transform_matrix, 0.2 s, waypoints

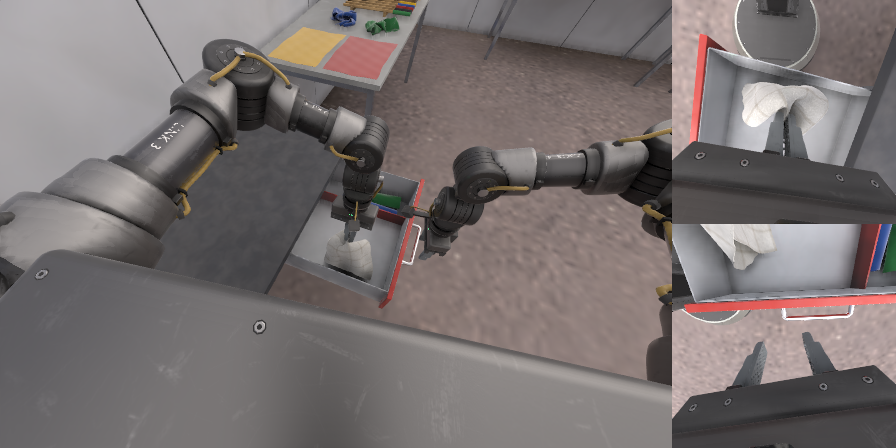R 427 -178 831, 0 0 -100, 100 0 0, 51. L 405 35 852, -25 3 -97, 16 99 -1, 4. Base. Head 12 60. Camera 115 13 1424, 49 10 -87, 21 -98 0
right matrix: -0.003 1.000 -0.002 0.427 1.000 0.003 0.005 -0.178 0.005 -0.002 -1.000 0.831; gripper: 0.051
left matrix: -0.955 0.164 -0.248 0.405 0.161 0.986 0.033 0.035 0.250 -0.009 -0.968 0.852; gripper: 0.004
base: 0.000 0.000 0.000
head: 0.210 1.048

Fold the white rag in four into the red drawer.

right matrix: -0.003 1.000 -0.002 0.427 1.000 0.003 0.004 -0.178 0.004 -0.002 -1.000 0.831
left matrix: -0.959 0.164 -0.230 0.429 0.161 0.986 0.033 0.032 0.232 -0.005 -0.973 0.888; gripper: 0.000
